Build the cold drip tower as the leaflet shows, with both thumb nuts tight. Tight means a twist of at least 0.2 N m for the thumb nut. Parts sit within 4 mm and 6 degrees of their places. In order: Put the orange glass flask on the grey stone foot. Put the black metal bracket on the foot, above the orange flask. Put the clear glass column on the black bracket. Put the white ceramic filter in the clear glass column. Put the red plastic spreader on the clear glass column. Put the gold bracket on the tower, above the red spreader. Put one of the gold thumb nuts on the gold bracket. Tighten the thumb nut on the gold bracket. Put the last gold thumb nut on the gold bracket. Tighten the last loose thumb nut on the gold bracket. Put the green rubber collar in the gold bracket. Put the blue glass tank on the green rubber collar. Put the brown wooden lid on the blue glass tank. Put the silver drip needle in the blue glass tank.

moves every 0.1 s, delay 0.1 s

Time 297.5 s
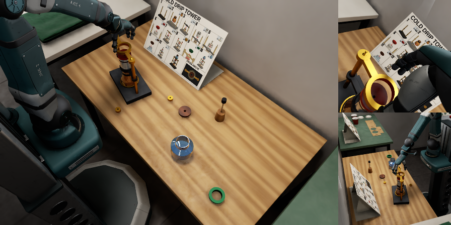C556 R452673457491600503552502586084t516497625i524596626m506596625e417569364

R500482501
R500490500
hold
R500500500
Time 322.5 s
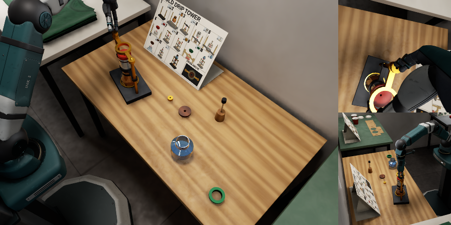C556 R441665466499581441502559581096t515488623i524606624m506605625e412598392

R485504506499559501500m501506500
R487504510498560501500m501506500
R489504513498560501500
R492505515499559501500
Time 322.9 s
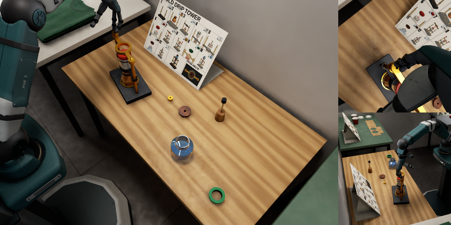C556 R433664470453581464563559550096t515488623i524606624m506607625e410595389

R496505516499559501500
R499505517499559501500m503505499
R503506517499560501500
R506506516499560500500
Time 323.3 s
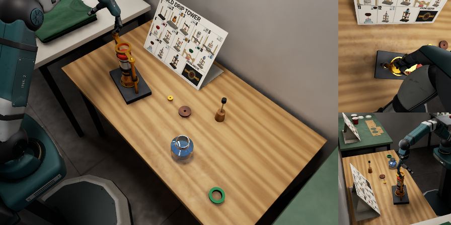C556 R431664478441580514578560483096t515488623i524606624m505607625e409595389

R509506514499559500500
R512505512500559500500m502504500
R514505509501559499500
R515505506501556499500
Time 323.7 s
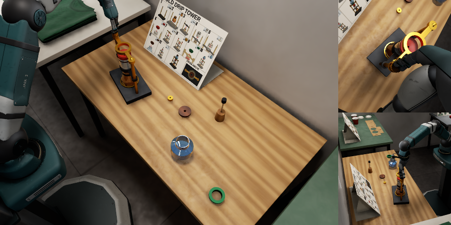C556 R436664485473580553536560428096t515488623i524606624m507608625e409598393

R511505503501536500500m501503501
hold
hold
hold
